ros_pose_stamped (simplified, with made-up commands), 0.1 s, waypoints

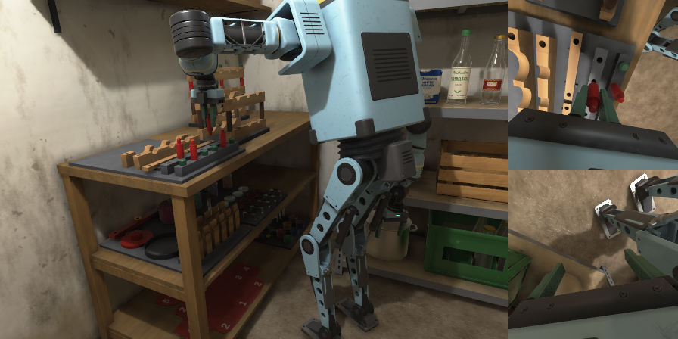R -26 -262 396, 6 14 -99, 30 94 15, 110. L 276 432 961, 0 1 -100, -88 -48 -1, 21. Base. Camera -788 950 1172, 79 -52 -32, -56 -83 -4
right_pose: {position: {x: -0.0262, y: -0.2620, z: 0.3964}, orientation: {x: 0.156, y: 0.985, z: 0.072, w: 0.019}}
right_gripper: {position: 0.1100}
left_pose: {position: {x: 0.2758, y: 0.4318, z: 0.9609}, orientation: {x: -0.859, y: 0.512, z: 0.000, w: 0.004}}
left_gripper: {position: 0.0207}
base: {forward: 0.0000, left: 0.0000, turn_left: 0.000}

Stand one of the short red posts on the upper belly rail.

right_pose: {position: {x: -0.0254, y: -0.2624, z: 0.3962}, orientation: {x: 0.158, y: 0.985, z: 0.071, w: 0.018}}
left_pose: {position: {x: 0.3354, y: 0.3756, z: 1.0502}, orientation: {x: -0.857, y: 0.515, z: -0.002, w: 0.005}}
left_gripper: {position: 0.0006}
base: {forward: 0.0002, left: 0.0003, turn_left: 0.000}
